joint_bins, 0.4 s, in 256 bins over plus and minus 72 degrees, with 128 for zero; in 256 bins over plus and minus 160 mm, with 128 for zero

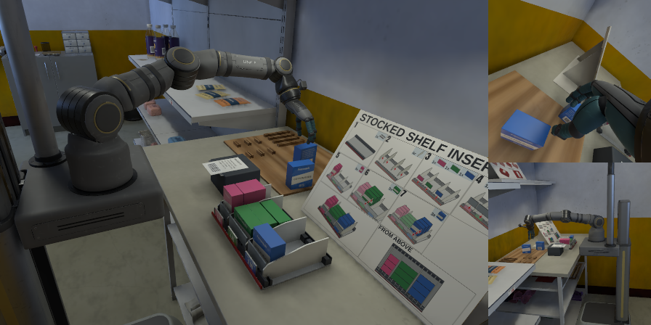R joints -34 72 -58 44 17 75 99, 642 29 134, 17 1 -98, -1 -100 -1, 48, tips 13 9 105, 17 70 105, 4 69 105. Torso joints 577. Base. Camera 67 -730 495, 39 81 -44, 90 -42 3

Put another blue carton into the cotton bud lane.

129 132 130 122 128 122 128 150 128 128 128 128 128 128 128 128 128 128 128 128 128
